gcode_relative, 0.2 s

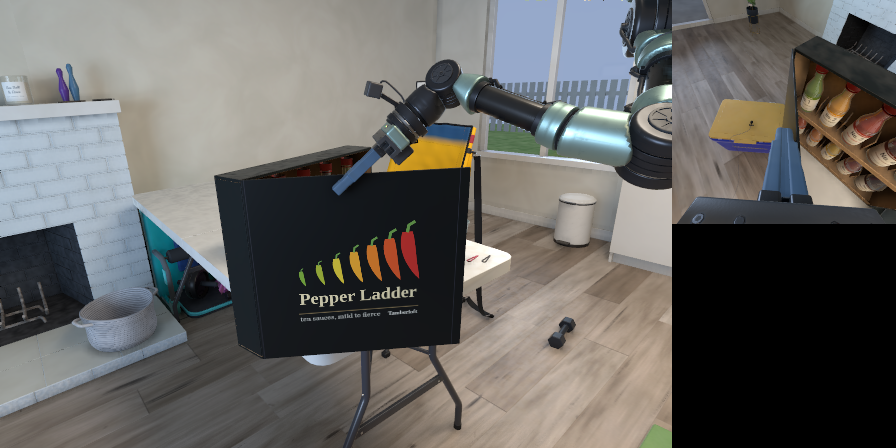R 376 422 1099, 46 58 -67, 78 -62 0, 0. Camera -167 862 1271, 74 -58 -33, -63 -78 -5

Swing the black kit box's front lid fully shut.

G91 G1 X37.1 Y-23.7 Z-0.1 A0.1 B0.1 C-3.5 S0.0
